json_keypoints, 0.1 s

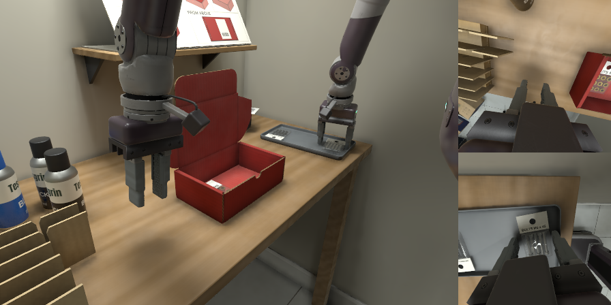R 422 -370 24, 3 -18 -98, -98 -19 1, 70. L 473 247 104, 0 10 -99, 0 -99 -10, 31. Base. Camera 129 446 347, 60 -68 -41, -75 -67 2
{"right": {"points": [418.8, -348.4, 141.5, 466.0, -361.6, 23.2, 377.9, -379.0, 24.0]}, "left": {"points": [473.1, 234.0, 222.9, 473.0, 221.2, 100.9, 473.2, 271.8, 106.2]}, "base": [0.0, 0.0, 0.000]}

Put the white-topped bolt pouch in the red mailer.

{"right": {"points": [418.9, -348.5, 141.3, 464.6, -362.0, 22.9, 379.4, -378.8, 23.8]}, "left": {"points": [473.1, 234.0, 222.9, 473.0, 221.1, 100.9, 473.2, 271.7, 106.2]}, "base": [0.0, 0.1, 0.000]}
